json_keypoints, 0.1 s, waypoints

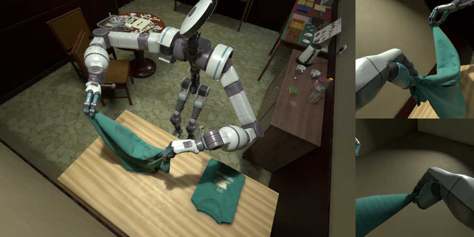R 767 -211 1341, 82 33 -47, 24 54 81, 0, tips 19 53 150, 27 70 154, 6 67 153. L 713 198 1193, 41 -41 -81, -57 58 -59, 0, tips 12 -51 152, 31 -59 153, 8 -69 157. Base. Camera 985 370 2012, -51 -24 -83, -49 87 5
{"right": {"points": [668.2, -250.4, 1397.0, 764.4, -216.5, 1332.9, 769.3, -205.8, 1349.1], "thumb": [18.8, 53.0, 150.1], "index": [26.7, 69.9, 154.1], "middle": [6.0, 67.4, 153.0]}, "left": {"points": [663.5, 247.9, 1290.8, 707.6, 204.1, 1187.6, 718.9, 192.5, 1199.3], "thumb": [11.6, -50.9, 152.0], "index": [30.5, -58.7, 152.9], "middle": [7.6, -68.7, 156.6]}, "base": [0.0, 0.0, 0.000]}

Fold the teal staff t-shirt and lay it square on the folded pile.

{"right": {"points": [672.5, -238.8, 1434.3, 768.1, -210.3, 1366.8, 772.7, -197.6, 1381.6], "thumb": [25.8, 81.4, 136.5], "index": [29.1, 44.9, 142.8], "middle": [6.7, 58.0, 148.3]}, "left": {"points": [661.7, 241.4, 1272.0, 705.7, 198.2, 1168.5, 717.2, 186.6, 1180.2], "thumb": [26.2, -89.6, 133.1], "index": [28.5, -40.4, 142.4], "middle": [7.1, -51.3, 147.4]}, "base": [-0.4, 0.1, 0.001]}
